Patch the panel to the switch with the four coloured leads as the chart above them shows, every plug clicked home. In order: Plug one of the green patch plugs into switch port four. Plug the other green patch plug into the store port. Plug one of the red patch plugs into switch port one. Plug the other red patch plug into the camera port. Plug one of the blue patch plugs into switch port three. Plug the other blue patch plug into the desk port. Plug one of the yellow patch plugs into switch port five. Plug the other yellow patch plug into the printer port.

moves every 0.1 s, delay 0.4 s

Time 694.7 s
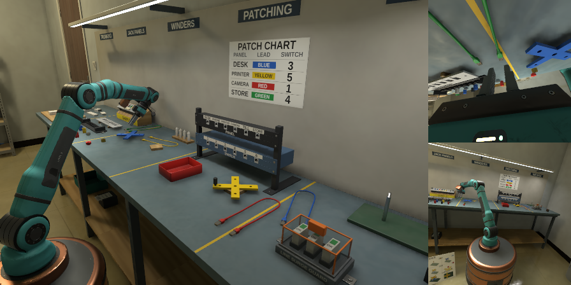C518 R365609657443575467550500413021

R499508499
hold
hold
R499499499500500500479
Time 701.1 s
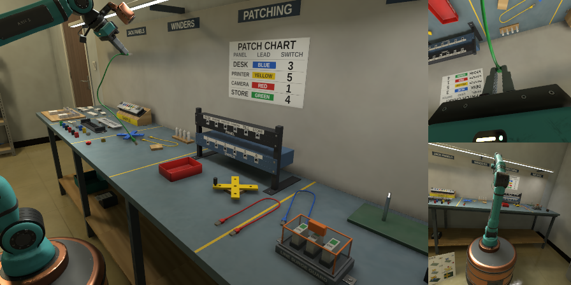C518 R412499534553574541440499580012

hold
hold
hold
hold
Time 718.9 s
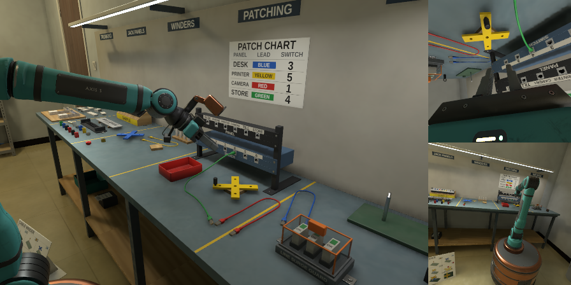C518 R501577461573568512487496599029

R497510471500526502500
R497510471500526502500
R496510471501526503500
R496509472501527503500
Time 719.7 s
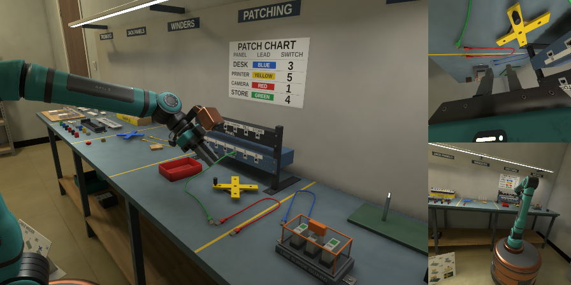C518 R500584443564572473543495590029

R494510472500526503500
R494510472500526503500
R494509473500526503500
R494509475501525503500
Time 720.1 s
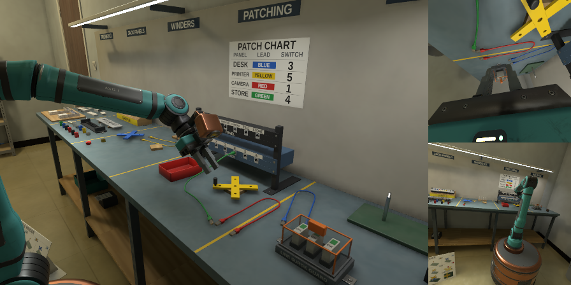C518 R499587434552574457567496574029

R494508478501523503500
R495506482500518502500
R497504488500513501500
hold
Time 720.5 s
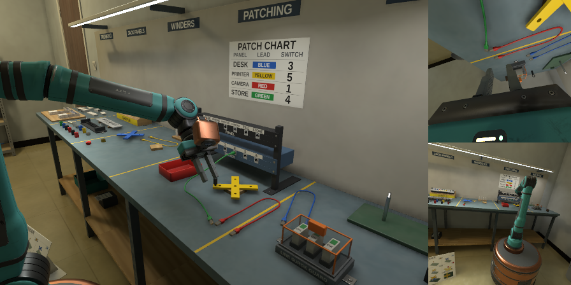C518 R498591426535575445585498552029

R498500496
hold
hold
hold
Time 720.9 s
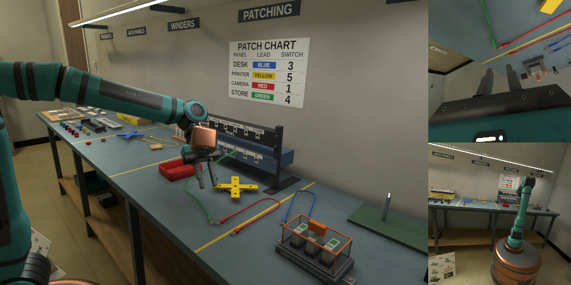C518 R496593421523576440594499534029

hold
hold
hold
hold
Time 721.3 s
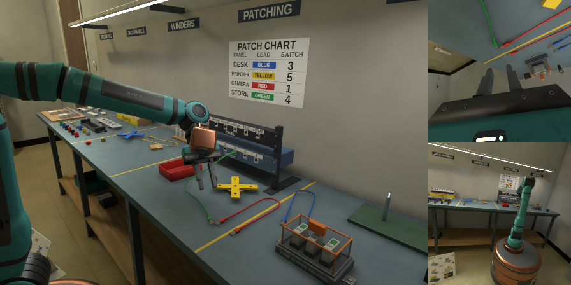C518 R496593420521576439594500533029

hold
R500509497499501499492
R500520494498502497500
R501535490496504495500
R501542487496505494500
R501542488496504494500
R500535490497503495500
R500526494498502496500
R499518496
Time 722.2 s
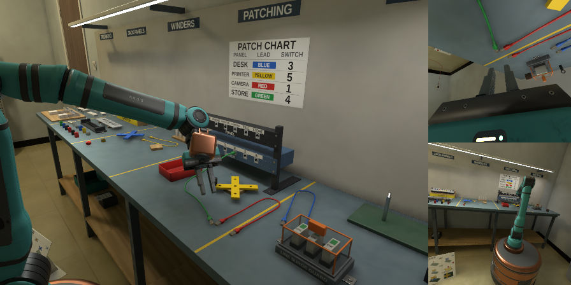C518 R497600418522574437595497530021

R500513498
R499511499
hold
hold
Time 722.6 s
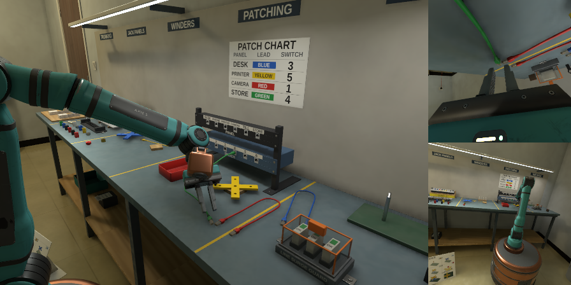C518 R497611416524571433596493527021

hold
R499499499500500500479
hold
hold
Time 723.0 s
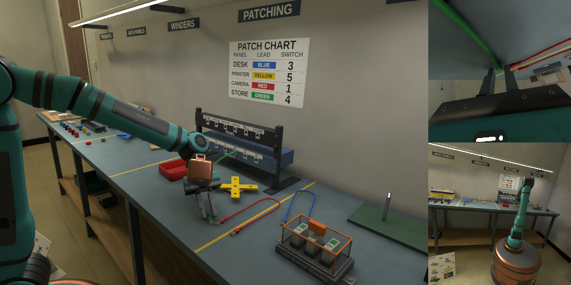C518 R497615415524570433596493527021

hold
hold
hold
R500487500
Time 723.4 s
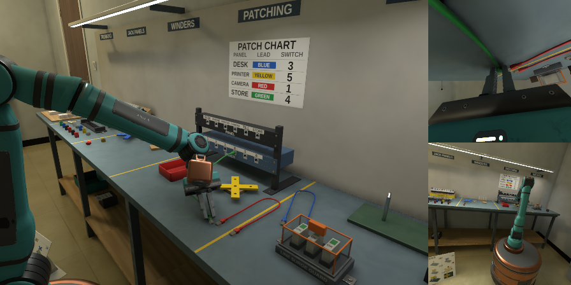C518 R497615415524570433596493527012

R500474501500498500500
R503459504500493500500
R505452507499487501500
R509456512499481500500
R511465515499477500500
R512474516499475500500
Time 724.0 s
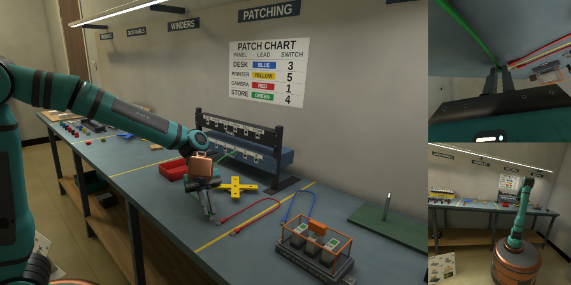C518 R497609416525570433596493529012

R512478517499474500500
R512479517499474500500
R511479518499474500500
R511479518499474501500
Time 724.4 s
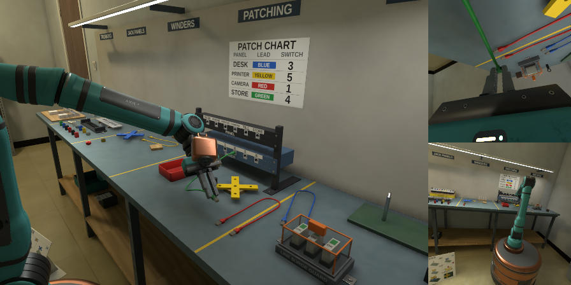C518 R501598420538570440587494549012

R511479519499473501500
R511479519499473500500
R511479519500474500500
R510479518500474500500
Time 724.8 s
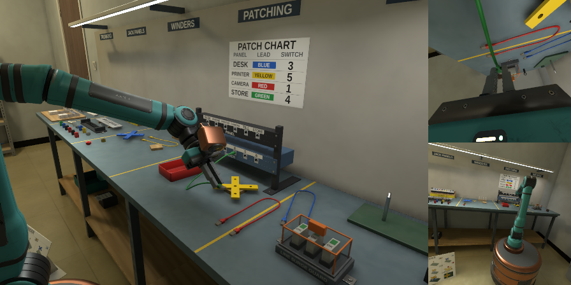C518 R505591426553570452570496572012

R510479518500474500500
R510480518499474500500
R510480519499474500500
R509479519499474500500
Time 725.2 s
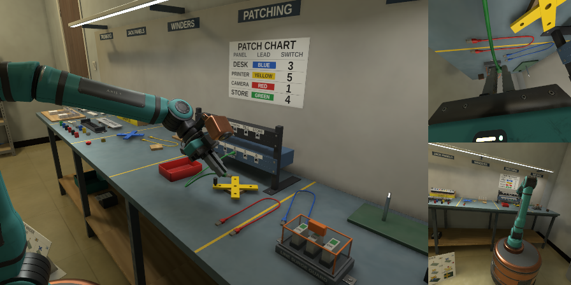C518 R508585432564570468547498588012

R509479519500474500500
R509480519500474500500
R509482520500474500500
R509483520500474499500
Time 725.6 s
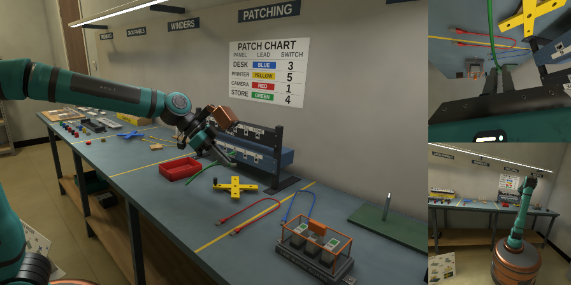C518 R512579438570570486520499598012

R509484519500473498500
R509486519501473498500
R509487519501473497500
R509488520502474497500
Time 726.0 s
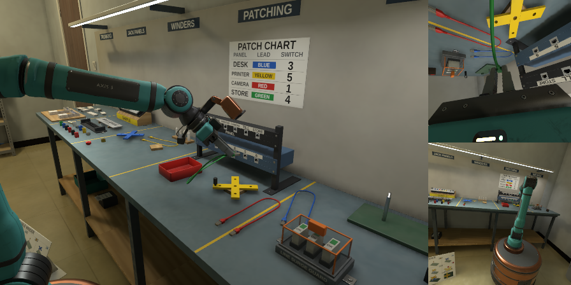C518 R515574445571570506492500600012

R509489519502474497500
R509489519502474497500
R509489519502474497500
R510490520502475497500
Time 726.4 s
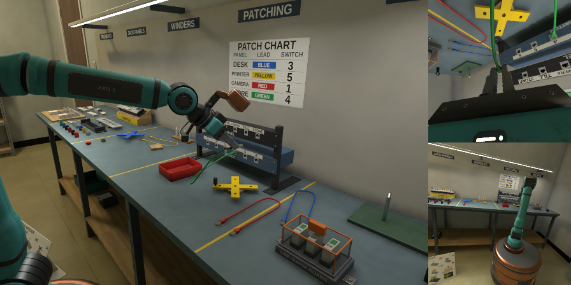C518 R518570451568569527463500593012

R511492521502477497500
R517498523501482498500
R521503524501488499500
R522507523
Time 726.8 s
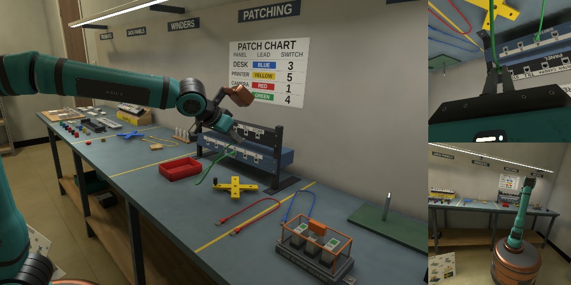C518 R521567458559566546439499579012

R520507520
R513505513500499499500
R507502506
hold
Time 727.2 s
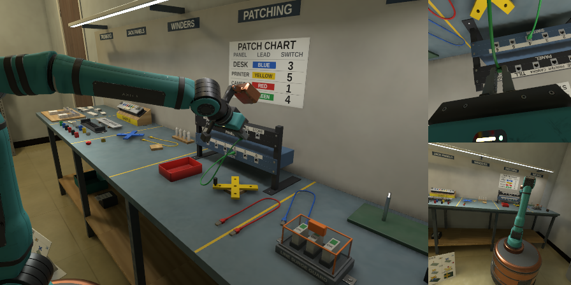C518 R528568465552565555427500569012

hold
hold
hold
hold
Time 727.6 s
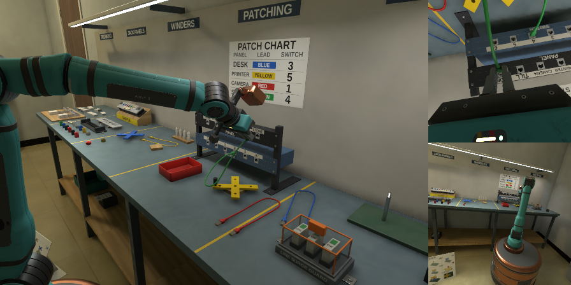C518 R531569469552565556427500568012

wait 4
R502499502502497499500
R506499504503496498500
R508500506504496497500
R508499506
R506499505
R505499504
R504500502
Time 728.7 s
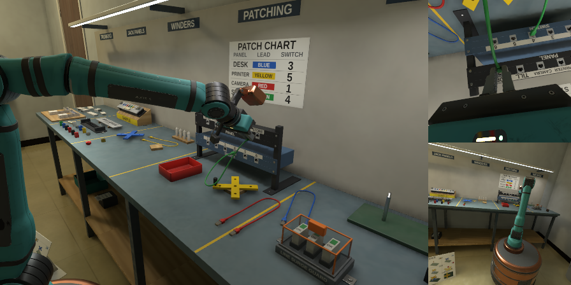C518 R532570469551563558425500566012

R502500500
R502501499500500500500
R503502499
R503502498
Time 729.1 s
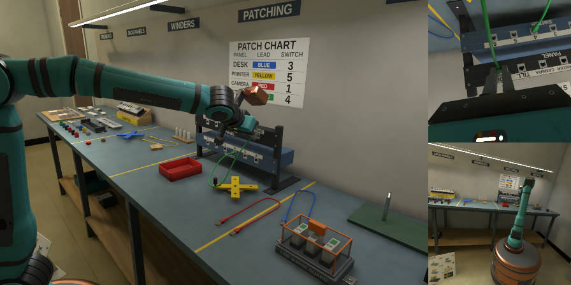C518 R535570471551561560424500565012

R503502498499501500500
R503501500497505503500
R502499502494509505500
R502496503492513508500
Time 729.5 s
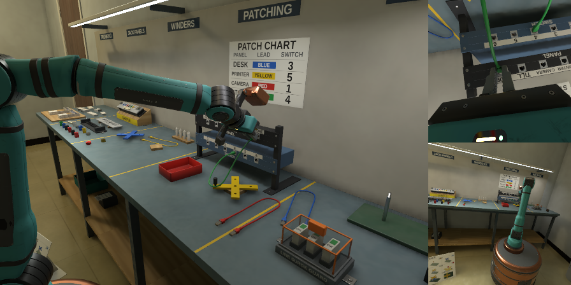C518 R535570471551561561423500564012

R502494505491514508500
hold
hold
hold
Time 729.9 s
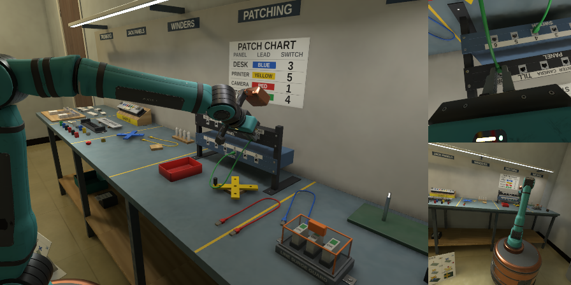C518 R535570471550566556426499567012

R504499502501502499500
hold
hold
hold
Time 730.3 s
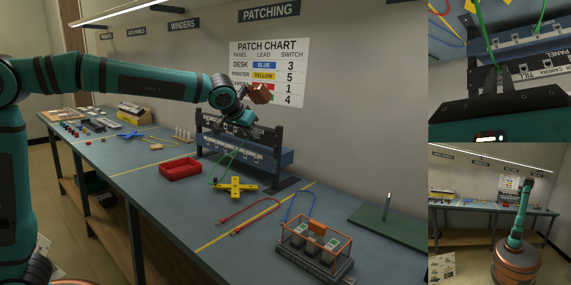C518 R535569472550573546433500574012

hold
R502499500503499497500
R500499499504497495500
R497499497506495494500
R495499494506494494500
